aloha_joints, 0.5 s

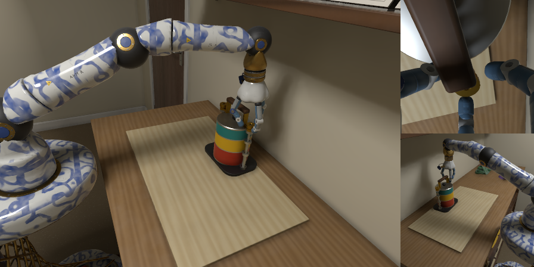R joints -2 59 -38 40 32 83 22, 696 -123 204, 10 -3 -99, 73 -68 9, 43, tips 0 -29 146, 24 15 146, -27 14 146. Torso joints 581. Base. Camera 242 -639 589, 39 74 -54, 90 -44 5
[-0.028, 1.022, -0.660, 0.690, 0.554, 1.443, 0.378, 0.30, 0.000, -0.029, 0.146, 0.024, 0.015, 0.146, -0.027, 0.014, 0.146, 0.581, 0.000, 0.000, 0.000]

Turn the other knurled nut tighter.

[-0.004, 1.022, -0.661, 0.638, 0.552, 1.487, 0.398, 0.33, 0.000, -0.032, 0.146, 0.027, 0.016, 0.147, -0.027, 0.015, 0.146, 0.581, 0.000, 0.000, 0.000]
